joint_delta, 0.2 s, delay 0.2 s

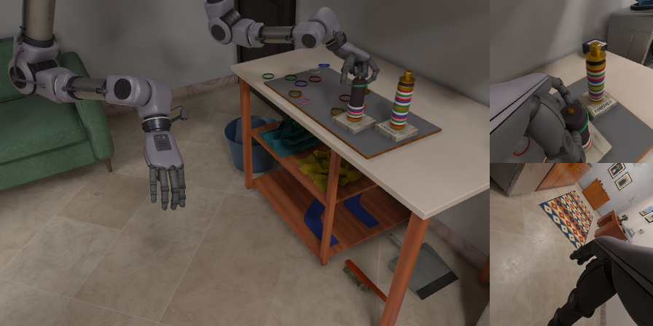R joints -28 12 126 158 72 -147, 299 -288 766, -8 -23 -97, 89 -46 3, 96, tips 15 -12 123, 26 105 124, 5 106 125, -16 106 122, -40 102 103. L joints 2 10 97 -5 -61 61, 521 355 810, 27 -29 -92, -66 -75 4, 28, tips 15 -17 109, 24 -76 110, 5 -44 67, -12 -41 60, -27 -39 54. Torso joints 468. Base. Camera 855 -779 1363, -45 66 -59, 84 54 -4

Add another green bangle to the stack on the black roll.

Rt500500500i500500500m500500500r500500500l500500500 L449539454611700570484t501496499i500504499m500500500r500500501l500500501 B500500500
